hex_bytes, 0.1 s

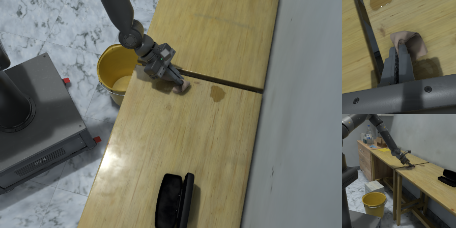R 45 991 568, 67 67 -32, -43 -1 -90, 3. Camera 1700, 2 91 41, 100 -2 0

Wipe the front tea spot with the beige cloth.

81880581A800800800FFC
